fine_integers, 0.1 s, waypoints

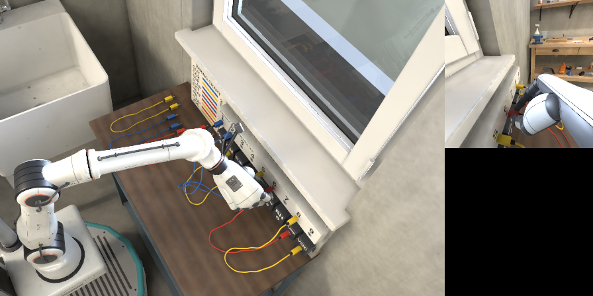R 699 -291 195, 61 -6 -79, -11 -99 0, 0, tips 23 50 176, 24 81 178, 9 64 88, -14 61 79, -31 60 72. Base. Camera 226 -631 1248, 35 43 -83, 83 -56 7
69944,-29076,19496,29369,-1565,10073,32,2263,5042,17581,2378,8052,17775,879,6356,8844,-1419,6128,7915,-3118,5968,7191,0,0,0

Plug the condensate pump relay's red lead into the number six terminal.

70098,-29084,19402,29430,-1308,10104,0,2556,6817,17018,2615,6210,17079,867,6367,8848,-1440,6170,7883,-3056,5964,7192,-4,-9,2
